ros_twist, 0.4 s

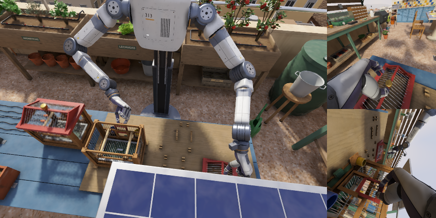R 536 -128 189, 90 2 -43, -1 100 1, 5, tips 15 32 125, 15 60 126, 7 45 63, -10 43 56, -22 42 51. L 714 436 148, 36 -34 -87, -68 -73 0, 43, tips 15 -18 125, 24 -76 125, 6 -76 126, -10 -40 66, -21 -40 59. Base. Camera 939 132 923, -59 -6 -81, -14 99 3

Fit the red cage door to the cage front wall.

right_twist: {linear: {x: 0.002, y: 0.000, z: -0.035}, angular: {x: 0.00, y: 0.02, z: 0.00}}
right_gripper: {position: 0.000}
right_thumb: {thumb_x: 0.000, thumb_y: 0.000, thumb_z: 0.000}
right_index: {index_x: 0.000, index_y: 0.000, index_z: 0.000}
right_middle: {middle_x: 0.000, middle_y: 0.000, middle_z: 0.000}
right_ring: {ring_x: 0.000, ring_y: 0.000, ring_z: 0.000}
right_little: {little_x: 0.000, little_y: 0.000, little_z: 0.000}
left_twist: {linear: {x: 0.000, y: 0.000, z: 0.000}, angular: {x: 0.00, y: 0.00, z: 0.00}}
left_gripper: {position: 0.043}
left_thumb: {thumb_x: 0.000, thumb_y: 0.000, thumb_z: 0.000}
left_index: {index_x: 0.000, index_y: 0.000, index_z: 0.000}
left_middle: {middle_x: 0.000, middle_y: 0.000, middle_z: 0.000}
left_ring: {ring_x: 0.000, ring_y: 0.000, ring_z: 0.000}
left_little: {little_x: 0.000, little_y: 0.000, little_z: 0.000}
cmd_vel: {linear: {x: 0.000, y: 0.000}, angular: {z: 0.000}}
